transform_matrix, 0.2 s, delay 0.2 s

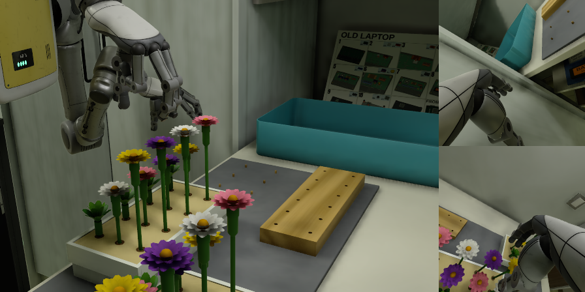R 526 -359 277, 1 0 -100, 88 -48 0, 71, tips 11 7 134, 26 95 135, 7 95 135, -11 43 71. L 397 207 69, 11 37 -92, -95 -24 -21, 104, tips 9 10 133, 25 -112 135, 6 -113 135, -11 -113 131. Base. Camera 769 -1013 459, -19 92 -34, 98 20 -1
right matrix: 0.483 0.875 0.006 0.526 0.875 -0.483 0.002 -0.359 0.004 0.004 -1.000 0.277; gripper: 0.071; thumb: 0.011 0.007 0.134; index: 0.026 0.095 0.135; middle: 0.007 0.095 0.135; ring: -0.011 0.043 0.071
left matrix: 0.296 -0.949 0.109 0.397 -0.898 -0.238 0.370 0.207 -0.325 -0.207 -0.923 0.069; gripper: 0.104; thumb: 0.009 0.010 0.133; index: 0.025 -0.112 0.135; middle: 0.006 -0.113 0.135; ring: -0.011 -0.113 0.131
base: 0.000 0.000 0.000

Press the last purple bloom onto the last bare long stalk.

right matrix: 0.370 0.929 0.005 0.449 0.929 -0.370 0.000 -0.385 0.002 0.005 -1.000 0.321; gripper: 0.074; thumb: 0.011 0.006 0.134; middle: 0.007 0.096 0.135
left matrix: 0.296 -0.949 0.109 0.396 -0.898 -0.238 0.370 0.207 -0.325 -0.207 -0.923 0.069
